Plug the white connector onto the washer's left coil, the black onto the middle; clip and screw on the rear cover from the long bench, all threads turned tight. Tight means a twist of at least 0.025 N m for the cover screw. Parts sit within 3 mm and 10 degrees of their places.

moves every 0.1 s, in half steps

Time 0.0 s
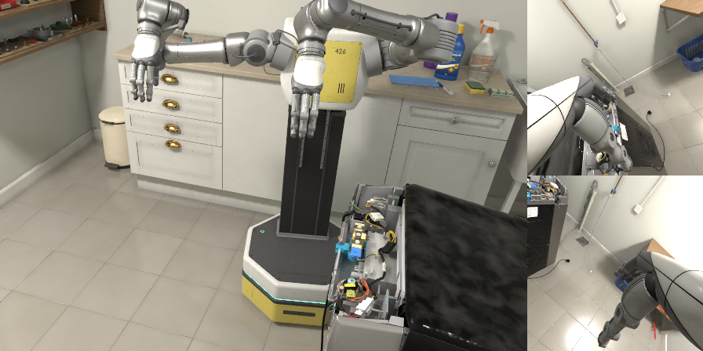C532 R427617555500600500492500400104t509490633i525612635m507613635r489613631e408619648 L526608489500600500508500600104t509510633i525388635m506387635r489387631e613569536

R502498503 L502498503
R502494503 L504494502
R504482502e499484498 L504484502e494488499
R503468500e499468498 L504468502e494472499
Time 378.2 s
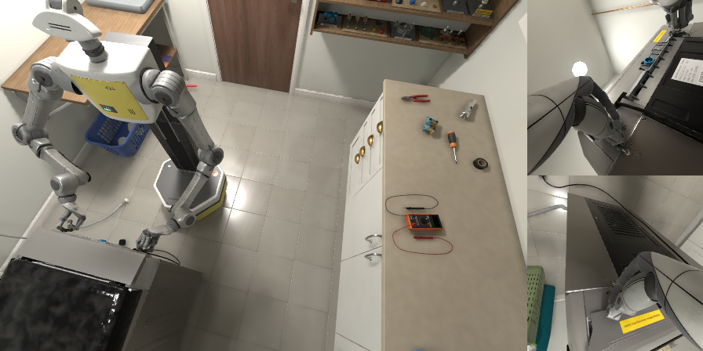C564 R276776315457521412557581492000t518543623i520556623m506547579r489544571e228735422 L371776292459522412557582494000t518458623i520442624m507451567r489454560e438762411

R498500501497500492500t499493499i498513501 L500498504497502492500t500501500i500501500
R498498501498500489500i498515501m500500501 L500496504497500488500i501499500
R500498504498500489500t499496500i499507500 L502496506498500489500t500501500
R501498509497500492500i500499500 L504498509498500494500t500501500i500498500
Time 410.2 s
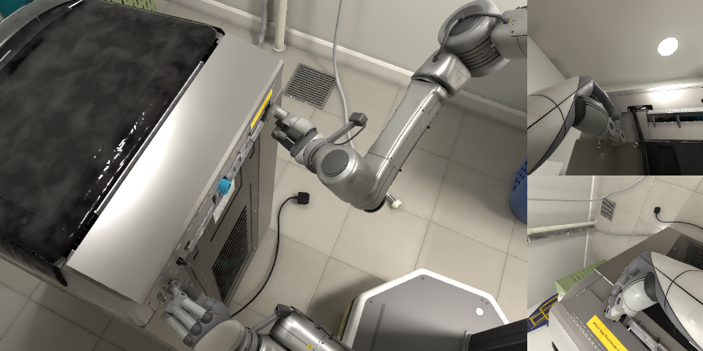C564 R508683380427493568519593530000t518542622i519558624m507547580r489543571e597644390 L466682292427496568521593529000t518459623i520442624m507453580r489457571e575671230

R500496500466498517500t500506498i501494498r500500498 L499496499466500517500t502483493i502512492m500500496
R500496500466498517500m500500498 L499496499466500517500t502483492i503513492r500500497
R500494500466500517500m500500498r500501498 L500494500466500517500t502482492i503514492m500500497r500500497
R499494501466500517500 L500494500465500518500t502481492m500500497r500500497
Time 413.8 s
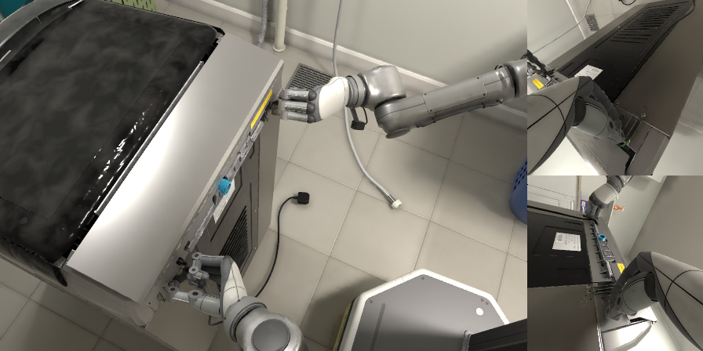C564 R508681381405521522470443424000t518542622i520557624m507547577r489544568e646655388 L467682293404520520472443423000t518458623i519441623m507453576r489456568e519627184

R499504501465500515500e479508487 L500502503465500515500
R499504501465500515500 L499502504465500515500t501493497i501506498
R497504500465500515500 L499502504465500515500
R497504500467500515500 L500502503466498514500
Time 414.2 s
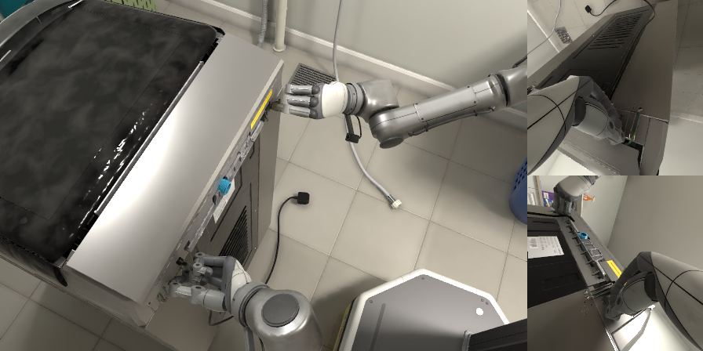C564 R508681381402514517479422441000t518542622i520557623m507547577r489544568e642657385 L467682293402513516480422440000t518458623i519442624m507453576r489456568e512623192

R497504500479500510500 L500500503477498508500
L499500501
hold
hold
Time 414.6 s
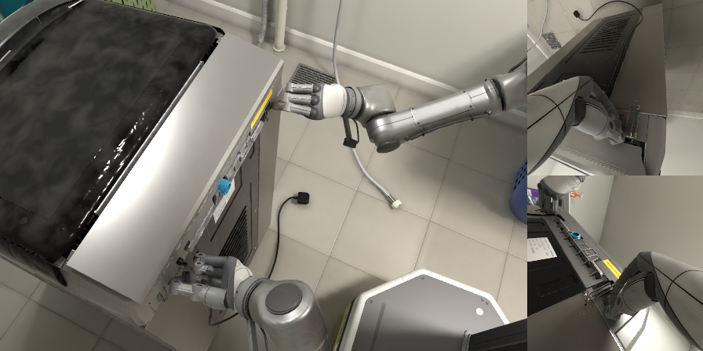C564 R508681381402512516481418446000t518542622i520557623m507547577r489544568e640659383 L467682293402511515482418446000t518458623i519441624m507453576r489456568e510622195

R499502496494500503500t501503499i500498500 L500500500494500503500t500497499i500502499
R500502497490500504500t500501500i500499500 L503500500490500504500t500499500i500501500
R501502496489500503500t500499500i500501500 L503500500490500504500t500501500i500499500
R504502493492500503500 L506500497490500504500
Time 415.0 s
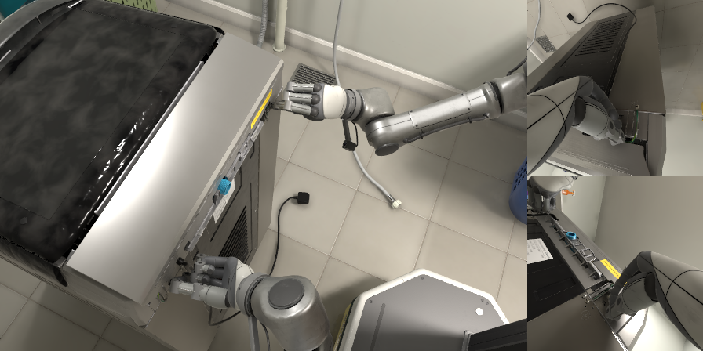C564 R508681381402511515483414451000t518541623i520557623m507547577r489544568e640659382 L467682293402510515484414451000t518458623i519441624m507453576r489456568e509621197

R510502490494500503500t500498500i500502500 L511500494t500502500i500498500
R517502489503500497500i500502500 L517498492506500497500t499503500i499496500m500500501r500500501
R513496490538500482500t499495500i499506500 L514496492538500482500t499506499i499493500m500500502r500500502
R504492493572500465500i499507500m500500502r500499502 L506492494574500466500i499495500m500500502r500500503
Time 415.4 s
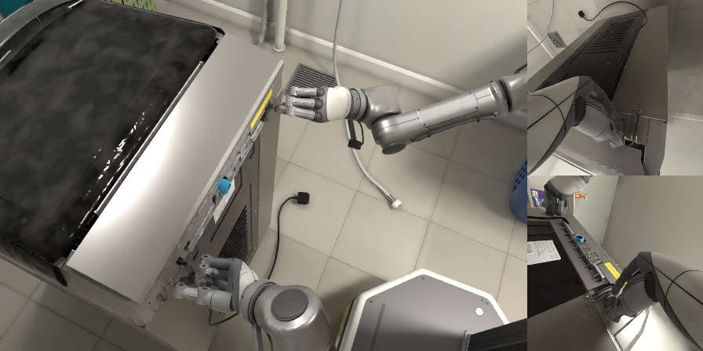C564 R510681380403515518477425438000t518538623i520562623m507547577r489544568e644659382 L469682292402515516478425437002t517463623i519436624m507453577r489456569e511622193

R500492494588500458500 L501492496591500458500m499500502
R500494492589500456500m500500502r500499502 L501492496591502458500t500501500m499500502
R500496494584500459500i499501500m500500502 L500496494584504462500
R500498494574500463500r500500501 L499500493574504466500
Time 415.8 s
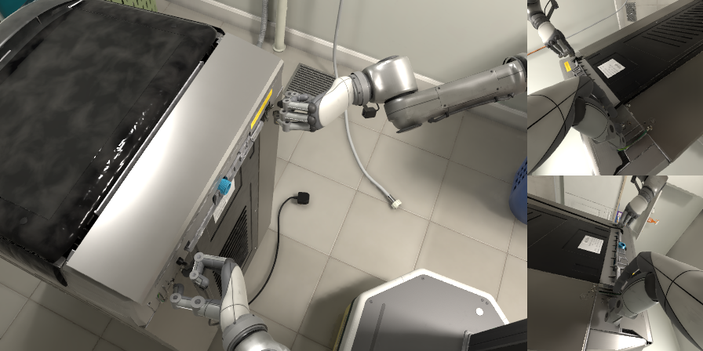C564 R510681379410528533462485409005t517536623i519566623m507547579r489543571e650653390 L469681293409529531464485408005t517465622i518434624m506453579r489456571e533639178

R499498496571500466500 L497504489569502468500m500500501
R499498496578500462500e457468545 L497504486579500463500
R499502496586500456500 L499504484589498459500
R500502494592500454500 L499504487595496456500
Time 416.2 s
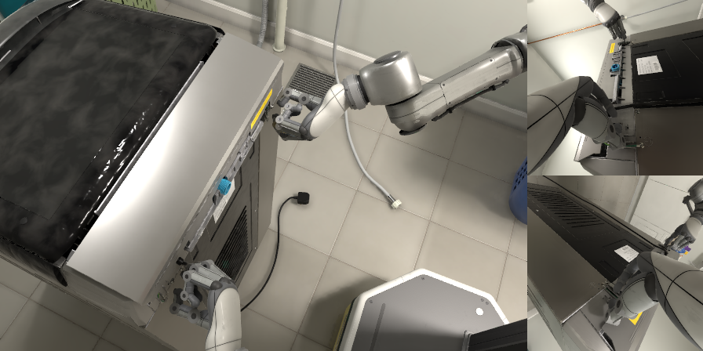C564 R510682379418527550467549419005t517536623i518566623m507547580r489543571e642647399 L469681292418530549468547418005t517465622i518434624m507453580r489456571e567664193

R499502496595502454500e394474527 L497504492596496455500
R499504496592502454500 L497504492596498455500
R499504493593502452500 L499504493598498456500
R500506494593504452500 L500504494596498455500
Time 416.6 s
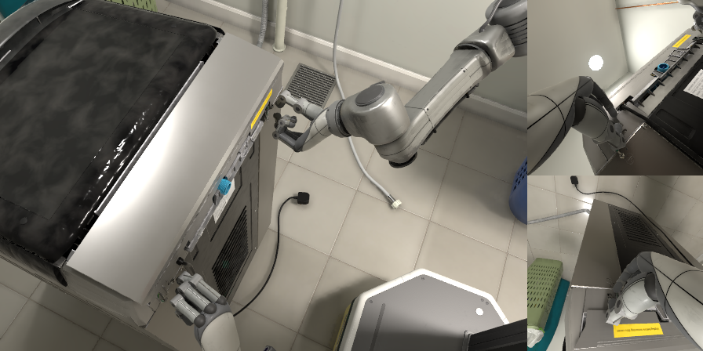C564 R510682379424512564491595472005t517536623i518566623m507547580r489543571e619643401 L469682291426515565493595470005t517465622i518434624m507453580r489456571e576671214

R500506494592504454500 L500506497595498454500
R501506496593504455500 L501506499595498454500
R501506499585504458500 L503506500588498458500e510498578
R501504499552502473500 L501502501554498475500
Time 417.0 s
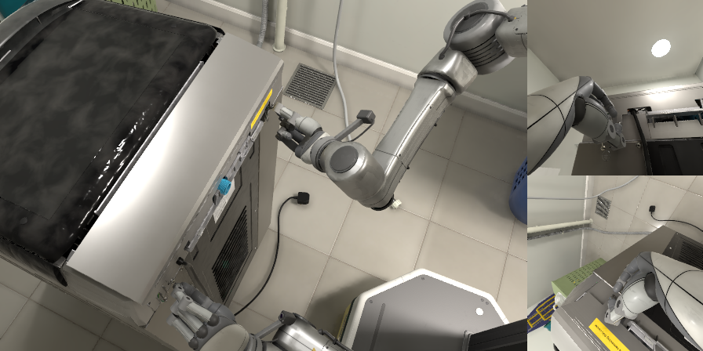C564 R510682379426492567520592534005t517536623i518566623m507547580r489543571e600644392 L469682291427494569522592532005t517465622i518434624m507453580r489456571e578671231

R499502499518502490500 Le494498511
R497502500 L496498501503498497500
R493500501 L493500501
R493500501 L494500503
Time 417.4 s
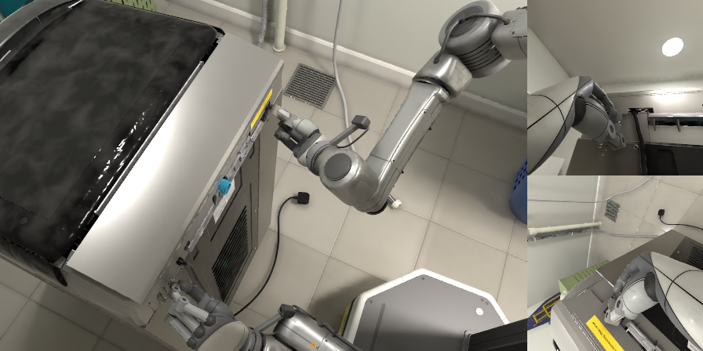C564 R509682379426491567522591536005t517536623i518566623m507547580r489543571e597644390 L467682291427493568524591535005t517465622i518434624m507453580r489456571e577671232

R496500501 L496500501
L499498501
hold
R501498499
hold
R500498500
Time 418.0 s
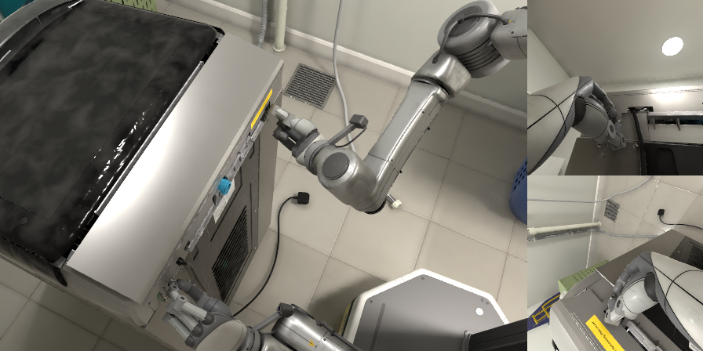C564 R508682379426491567522591536005t517536623i518566623m507547580r489543571e596644390 L467682292427493568524591535005t517465622i518434624m507453580r489456571e576671233

R499498501 L497496500501500501500
R497496503501500499500 L494496500
hold
R499498501
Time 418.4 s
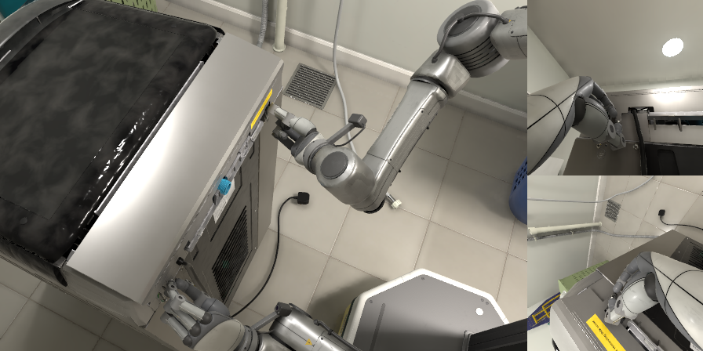C564 R508682380426491567522590537004t517536622i518566623m507547580r489543571e596644390 L466682292427493568523591535005t517465622i518434624m507453580r489456571e575671233

Lt500499500
Rt500503500i500497500 Lt501496500i501503500
Rt501504500i501495500 Lt501495500i501505500
Rt501504500 Lt501495500
Rt501504500i501495500 Lt501495500i500505500
